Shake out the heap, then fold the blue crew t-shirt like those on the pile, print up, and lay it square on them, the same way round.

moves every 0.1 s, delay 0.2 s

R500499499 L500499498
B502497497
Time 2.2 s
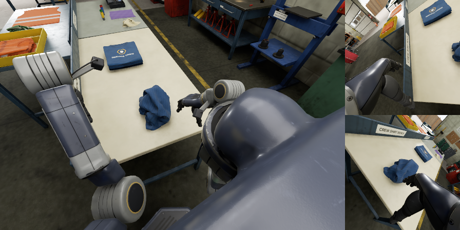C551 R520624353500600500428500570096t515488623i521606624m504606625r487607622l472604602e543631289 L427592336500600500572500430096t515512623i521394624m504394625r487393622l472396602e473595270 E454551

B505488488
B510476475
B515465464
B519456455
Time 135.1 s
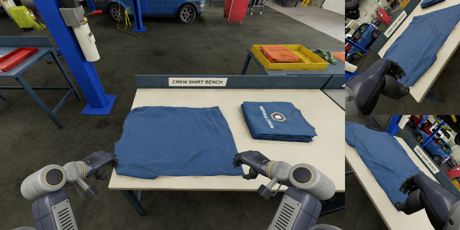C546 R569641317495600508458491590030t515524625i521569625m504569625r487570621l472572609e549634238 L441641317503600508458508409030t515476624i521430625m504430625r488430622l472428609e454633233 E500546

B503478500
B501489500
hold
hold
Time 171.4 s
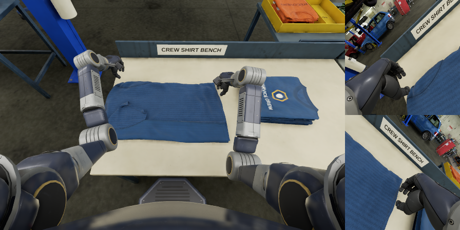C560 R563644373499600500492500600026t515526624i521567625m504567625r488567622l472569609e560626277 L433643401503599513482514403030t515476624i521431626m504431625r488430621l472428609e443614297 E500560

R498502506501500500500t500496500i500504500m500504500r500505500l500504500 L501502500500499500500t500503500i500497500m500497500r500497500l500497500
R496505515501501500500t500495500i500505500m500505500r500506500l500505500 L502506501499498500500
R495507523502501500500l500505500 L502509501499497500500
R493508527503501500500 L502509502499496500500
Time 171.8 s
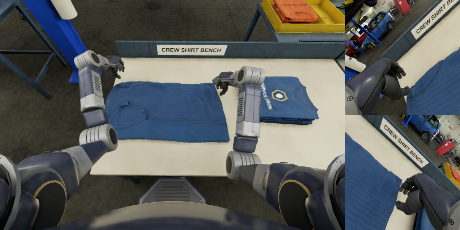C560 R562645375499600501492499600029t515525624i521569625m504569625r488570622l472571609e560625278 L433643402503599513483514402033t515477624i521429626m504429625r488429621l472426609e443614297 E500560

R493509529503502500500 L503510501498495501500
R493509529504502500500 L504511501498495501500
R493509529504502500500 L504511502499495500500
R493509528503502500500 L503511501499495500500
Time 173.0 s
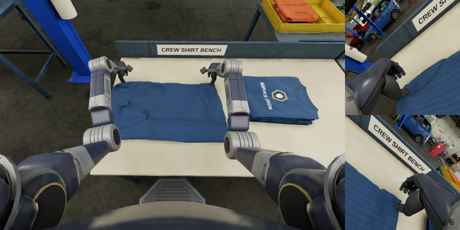C560 R556653400499600509497491600035t515522624i521572625m504572625r487573622l472575609e558617293 L436653404500600509496509400036t515479624i521428626m504428625r488427621l472425609e446614297 E500560

R500501501499500500500 L500501500
R501502503498500500500 L501503502498500500500
R501505505497500499500 L501505504496500500500
R502508508495500499500 L502508505496500500500
R501510508494500500500 L502510505495499500500
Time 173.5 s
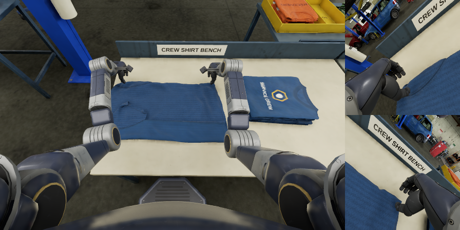C560 R556654401499600507497492600035t515522624i521572625m504572625r487573622l472575609e558616294 L436654404500600507496507400036t515479624i521428626m504428625r488427621l472425609e446614298 E500560

R501510506495500500500 L502510505495500500500
R501510503496500500500 L501509503496500501500
R500510501497500500500 L500510500497500501500
R500511500 L501511499498500500500
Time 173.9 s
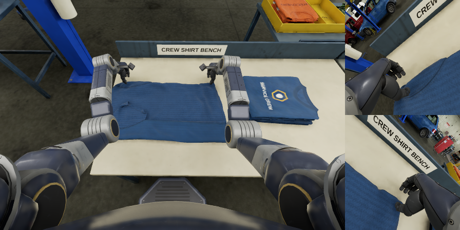C560 R557659404500600499497501600035t515522624i521572625m504572625r487573622l472575609e559611301 L437659406500600500497500400036t515479624i521428626m504428625r488427621l472425609e445609303 E500560

R500511500 L500511499
R500511499500500500500 L500510499
R500509499 L500508499
R500505499 L500505499
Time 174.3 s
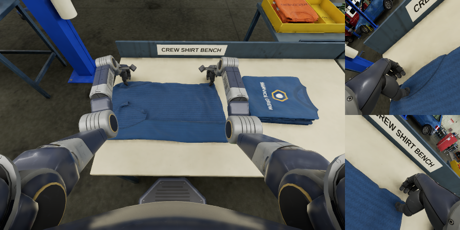C560 R557664405500600496497504600035t515522624i521572625m504572625r487573622l472575609e559609303 L437664407500600496497496400036t515479624i521428626m504428625r488427621l472425609e445606306 E500560

L500501499
hold
R500499498
Lt500499500
hold
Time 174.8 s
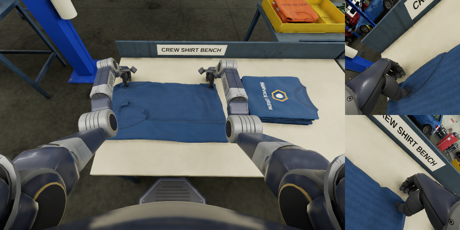C560 R557666405500600496497504600035t515522624i521572625m504572625r487573622l472575609e559609303 L437666407500600496497496400036t515479625i521428626m504428625r488427621l472425609e444606306 E500560

hold
R500501499 L500500498
R500502499 L500501498
R500502498 L500501499
R500503498 L500501499
R500504498 L500502498
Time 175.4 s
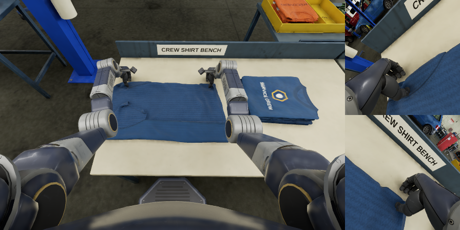C560 R557667405500600496497504600035t515522624i521572625m504572625r487573622l472575609e559609303 L437667407500600496497496400036t515478624i521428626m504428625r488427621l472425609e444606306 E500560

R500504498 Lt499500500
Rt500500501i500501501
hold
Ri500502501 Lt499501500
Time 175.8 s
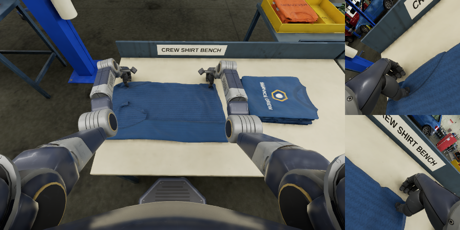C560 R557667406500600497497503600035t515521624i521571625m504572625r487573622l472575609e559609304 L437667407500600496497496400035t515478624i521428626m504428625r488427621l472425609e444606307 E500560

hold
Ri500503500
hold
Rt500505500i500497500m500497500r500496499l500496500 Lt500497500i500504500m500503500r500503500l500504500
R500504496t500506499i500496500m500496500r500494499l500495500 L500501498t500495500i500506500m500505500r500504500l500505500
R500504495t500507499i500495500m500496500l500495500 L500501496m500505500r500504500l500505500
R500504494t500506500i500494500m500496501r500495500l500495500 L500501495t500496500i500506500m500505500r500504500l500505500
R500504494m500496500r500496500l500495500 L501501495t500496500i500506500m500505500r500504500l500505500
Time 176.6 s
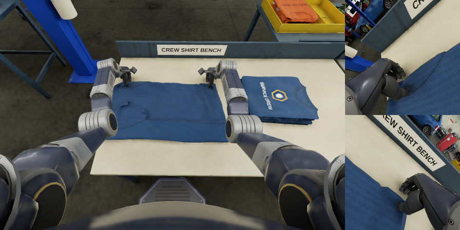C560 R557667406500600497497503600029t515525624i521569625m504569625r487569621l472571609e559609304 L437667407500600496497496400029t515476624i521432626m504431625r488431621l472429609e444606307 E500560

R500504494t500504500i500494500m500495500r500496500l501495500 L501501496t500496500i500506500m500505500r500504500l500505500
R500504494t501504500i500494500m500494500r500496500l501495500 L500501496t500496500i500506500m500505500r500504500l500505500
R500504494t501504500i500494500m500495500r500496500l500495500 L500502495t500496500i500506500m500505500r500504500l500505500
R500504494t501504500i500494500m500495500r500496500l500495500 L500502495t500496500i500506500m500505500r500504500l500505500
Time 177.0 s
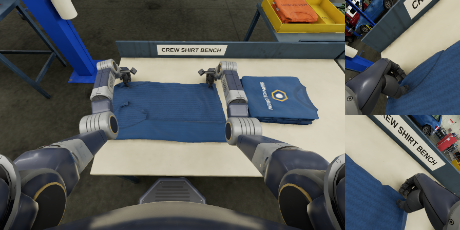C560 R557667404500600497497503600018t514531624i521563626m504564625r488563621l472565609e559610302 L437667406500600496497496400018t515471624i521439626m504437625r488435621l472435609e445607305 E500560

R500504493t501504500i500494500m500495500r500496500l500495500 L501502495t500496500i500506500m500505500r500504500l500505500
R500504493t500504500i500493500m500495500r500496500l500495500 L501501495t500497500i500507499m500505500r500504500l500505500
R500504494t500503500i500493499m500495499r500496500l500495500 L500502495t500496500i500507499m500505500r500504500l501505500
R500504494t500503501i500492499m500494500r500495500l500495500 L500502495t500496500i500507498m500506499r500504500l501505500
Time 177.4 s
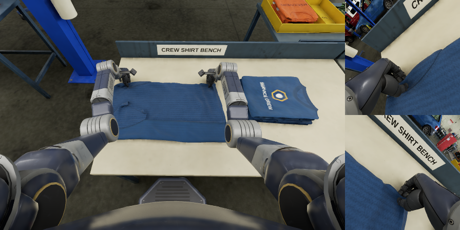C560 R557667403500600497497503600006t515536624i521556626m504557626r487559621l472559609e558611301 L437667404500600497497497400006t515466624i521446626m504443626r488440621l472441609e445609304 E500560

Rt500504500i500493498m500495500r500495500l500495500 Lm500506499r500504500l500505500
Rt500504500m500494500r500495500l500495500 Lt500495500m500506499r500504500l500505500
Rt500505500i499497499m500497499r500494500l500496500 Lt500499500i499502500m500506500r500505500l500504500
Rt502516495i499490497m501495497r500495500 Lt501487496i498508497m501504498r500507500
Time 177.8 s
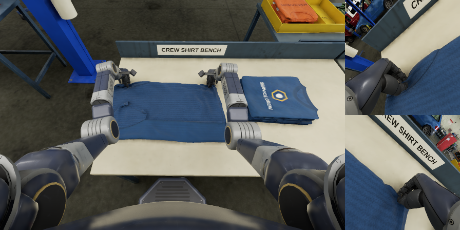C560 R557667402500600497497503600000t515538625i522552626m504553626r487553621l472552609e558612300 L437667403500600497497497400000t515464625i522449626m504448626r488445621l472448609e445610302 E500560

Rt504530487i498482493m501491495 Lt503472488i497517492m501508495
Rt506539478i497476489m501487493 Lt505460479i497523488m501511493
Ri497476488
Rt506538478i498476488m503487493 Li495522489
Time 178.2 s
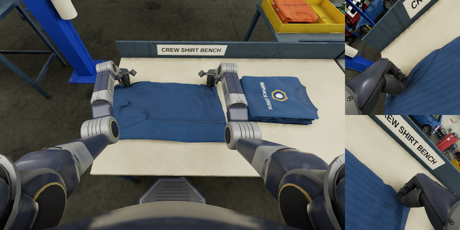C560 R557667402500600497497503600000t514541625i520552626m502552626r487547622l472549609e558612300 L437667403500600497497497400000t515463625i523450625m504452625r487452621l472451609e445610303 E500560

Rt506537479i497476488
hold
hold
hold
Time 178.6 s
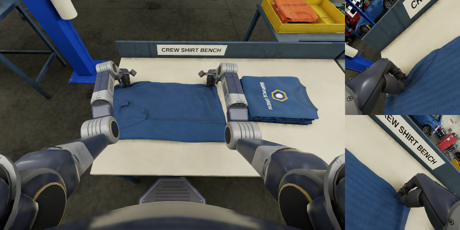C560 R557667402500600497497503600000t516543624i522551626m507552626r487547621l472549609e558612300 L437667403500600497497497400000t514461624i522449626m505451625r488453621l472451609e445610303 E500560

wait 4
R500498496500500500500 L501496498501500500500
R500492495502500500500 L500490497503500500500
R502484493504500500500 L500484494504500500500
R503477491505500500500 L500479491505500500500
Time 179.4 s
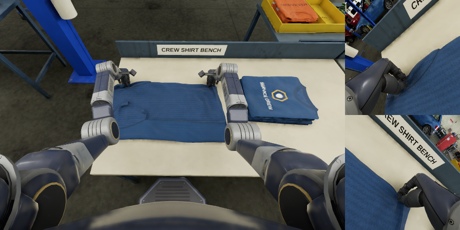C560 R557666401500600497497503600000t516543624i522551626m508553627r487547621l472549609e558613299 L437666403500600498497498400000t514461624i522449626m505451625r488453621l472451609e445611301 E500560

R503476489506499500500 L500478490506500500500
R503478488506499501500 L500479490507500499500
R503479487507500501500 L500480488507501499500
R503478485507500500500 L500480486508501500500
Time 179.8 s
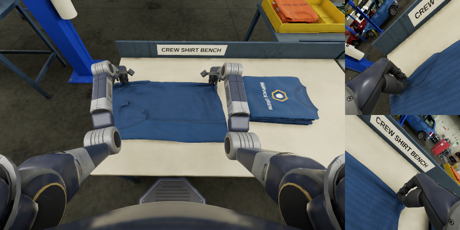C560 R558657398500600506496494600000t516543624i522551626m508553627r487547621l472549609e559618293 L436657400500600506497506400000t514461624i522449626m505451625r488453621l472451609e446616296 E500560

R503479482507500500500 L500481484508500500500
R503480481508500500500 L500483483508500500500
R503486480508500501500 L500487482508500500500
R503491479508500501500 L500492481508500499500
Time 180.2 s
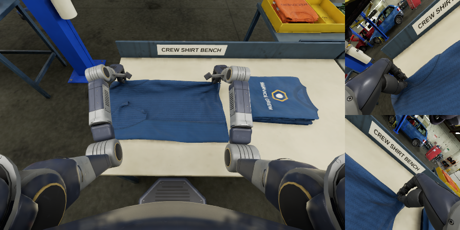C560 R559648391500599517496483599000t516543624i522551626m508553627r487547621l472549609e559623284 L437649394501598518496518402000t514461624i522449626m505451625r488453621l472451609e447621287 E500560

R503497477509500500500 L500498480508500499500
R502502476509500500500 L500502478509500499500
R501506474509500501500 L500505477509500500500
R501508473510500501500 L500506477509500500500
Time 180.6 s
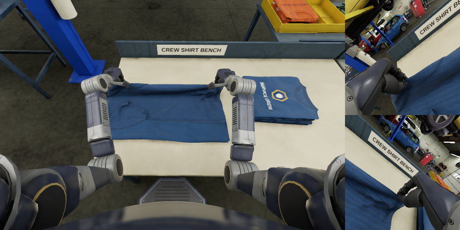C560 R560645382500595530497470595000t515543624i522551626m508552627r487547621l472549609e558628271 L437646387501595530497530405000t514461624i522449626m505451625r488453621l472451609e448627275 E500560

R501509476509500500500 L500508479510500500500
R501510480509500500500 L500510481509500499500
R501514483508500501500 L501512485508500499500
R501517485507500501500 L501515488507500500500
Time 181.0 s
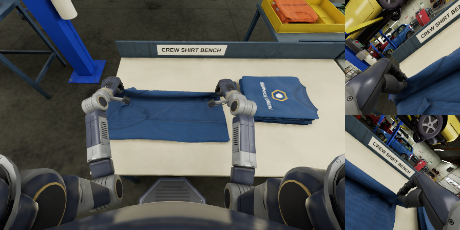C560 R561648373499590543497457590000t515543624i522551626m508552627r487547621l472549609e555631254 L437649378501590544497544410000t514461624i522449626m505451625r488453621l472451609e449630260 E500560

R500521488507500500500 L500519489507500500500
R500523490507500500500 L500520490507500500500
R500521492505500500500 L500519493505500500500
R500516495504500500500 L500515496504500500500
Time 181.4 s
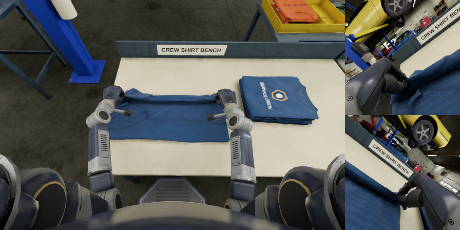C560 R561656367499585553497447585000t515543624i522551626m508552627r487547621l472549609e553630243 L437656373502584553497554416000t514461624i522449626m505451625r488453621l472451609e450631250 E500560

R500509497 L500508498
hold
hold
hold
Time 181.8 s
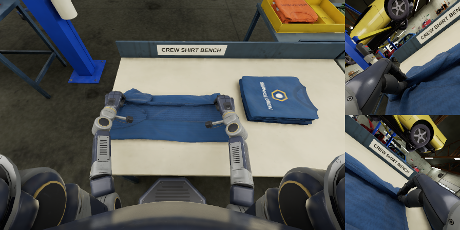C560 R561662366499582557497443582000t515543624i522551626m508552627r487547621l472549609e553630239 L437661372502582558497558418000t514461624i522449626m505451625r488453621l472451609e451631247 E500560

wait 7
R500499497
R500499495
R500499494
R500499494
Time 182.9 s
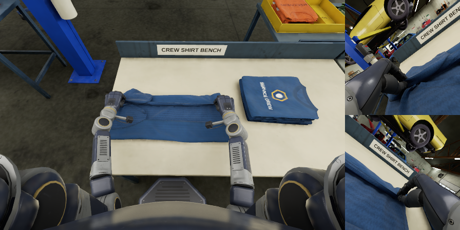C560 R561662365499582557497443582000t515543624i522551626m508552627r487547621l472549609e553630238 L437661372502582557497557418000t514461624i522449626m505451625r488453621l472451609e451631247 E500560

hold
hold
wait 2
Ri496477489
Rt504527486i497484492m497490494r500504501l500503500 Lt504472486i498517492m500505496r500496501l499497500
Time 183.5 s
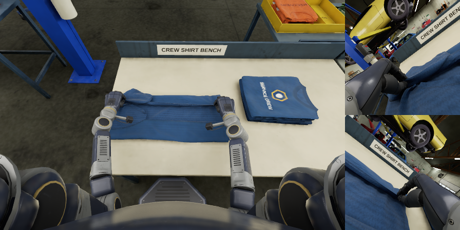C560 R561662364499582557497443582000t515543624i522551626m508552627r487547621l472549609e552630237 L437661372502582557497557418000t514461624i522449626m505451625r488453621l472451609e451631247 E500560

Rt502506496i498500498m496502497r500508500l499509501 Lt502492496i499501498m499493499r500492500l499489501
Rt501488500i499512501m497511499r499520502l499517501 Lt501508500i500489500m499485501r499480502l499482501
Rt502483501i497513499m498514500r500514500l500512500 Lt502513501i502489499m499484501r500485501l500487500
Rt502481502i498513499m499512501r500510499 Lt501515502i501487499m500487501r500492499l501494499
Rt500491501i498509499m499508501l501504499 Lt500507501i500494500m500496500r501498499l501497499
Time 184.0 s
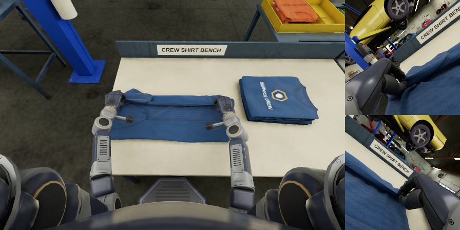C560 R561662364498582557497443582003t514540623i522558626m505558624r487561623l471561610e552630237 L437661372502582557497557418006t515462623i521442626m504441625r487439623l471437610e451631247 E500560

Rt500498500i499506499 Lt500501500i500498500r500499499
Rt500502500m500503500
Ri500500499 Li500501500m500501500
Ri500498500
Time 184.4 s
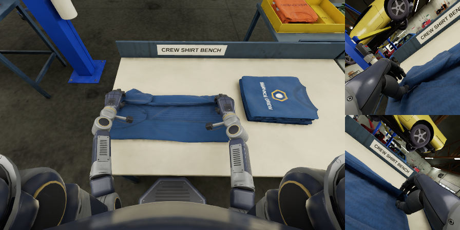C560 R561662364498582557497443582027t515527624i520570625m504568625r487566621l472567609e552630237 L437661372502582557497557418023t515472624i521434625m504434625r488434622l472433609e451631247 E500560

Rm500500501
Ri500497501m500499501
Ri501496501
Ri501496500m500499500
R500498496i501496500m500499500 L500498496
R499496491499500500500i500497500 L500496490499500500500
R500493486498500500500 L499493486498500500500
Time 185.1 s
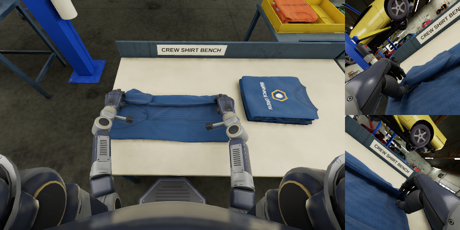C560 R561662364498582557497443582023t515528624i521566625m504567626r487566621l472567609e552630237 L437661372502582557497557418022t515472624i521435625m504434625r487434621l472432609e451631246 E500560

R501488483498500501500i499500500 L499489486497500500500
R502485484496500501500i500501500 L500486489495501500500
R504483489493500500500 L501482495491501500500
R507482493491500499500 L501480500489500500500
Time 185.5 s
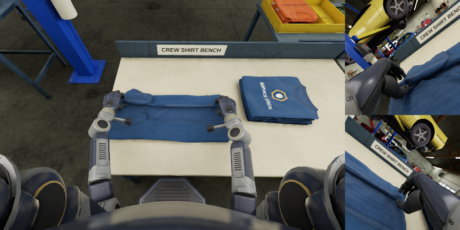C560 R561659358498584555497445584022t515528624i521564626m504566626r487566621l472567609e551629233 L436659367502583555497555417022t515472624i521435625m504434625r487434621l472432609e451630243 E500560

R509481496490500499500 L501480502489500500500
R511482496490499500500 L501482502489500500500
R511484494491499500500 L501486502489500501500
R510486493492498499500 L502491504489500501500
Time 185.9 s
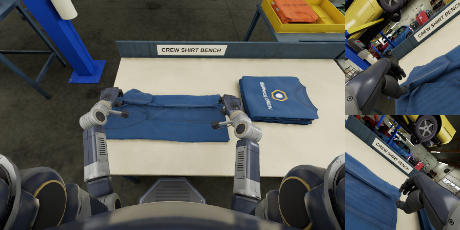C560 R563651355499590544497456590022t515528624i521565626m504566626r487566621l472567609e550629234 L437651366502591542496542409022t515472624i521435625m504435625r487434621l472432609e451631247 E500560

R510487493493496499500 L503494509489500500500
R511488493494495499500 L504495516488500500500
R511490492494495500500 L505495522488500501500
R511491492493496500500 L506496526489500501500
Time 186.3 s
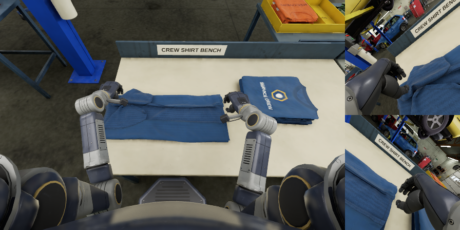C560 R569645351498595531493469595022t515528624i521565626m504566626r487566621l472567609e552630243 L438647369502597524496524403022t515472624i521435625m504435625r487434621l472432609e448630263 E500560

R511492492493495499500 L507497529490500500500
R512493492494496499500 L507497528490500500500
R509495493495497500500 L506497524492500500500
R506497495497498500500 L504498516495500501500
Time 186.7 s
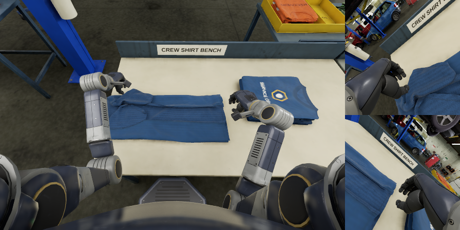C560 R573641348497597522486477596022t515528624i521565626m504566626r487566621l472567609e553631248 L440646379501600509496509400022t515472624i521435625m504435625r487434621l472432609e447626277 E500560

L502499506
L500499500
hold
hold
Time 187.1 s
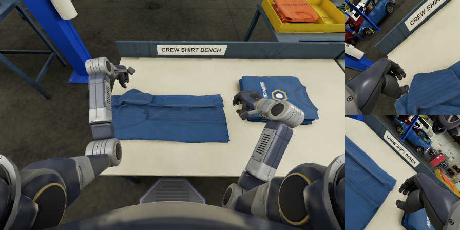C560 R576640346497598518483482597022t515528624i521565626m504566626r487566621l472567609e554631251 L442645386500600500496500400022t515472624i521435625m504435625r487434621l472432609e447621288 E500560

hold
hold
R500499499 L500500500
hold
hold
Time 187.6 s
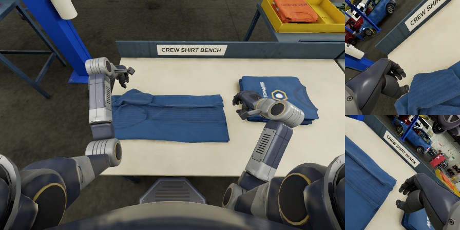C560 R576640346497598518483482597022t515528624i521565626m504566626r487566621l472567609e554631252 L442645386500600500496500400022t515472624i521435625m504435625r487434621l472432609e447621288 E500560

hold
L501502502t500507500i500493500m500493500r500493500l500493500
L503505505500499500500
L505508508499499500500
L506510510499499500500
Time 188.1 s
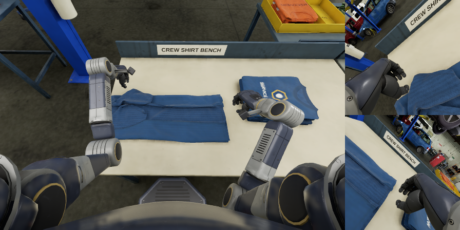C560 R576640346497598518483482597022t515528624i521565626m504566626r487566621l472567609e554631252 L442646387500600500497500400029t515475624i521431625m504431625r487431622l472429609e447621289 E500560

L506511510499499500500
L505511509
L504511507500499500500
L503512506499498500500
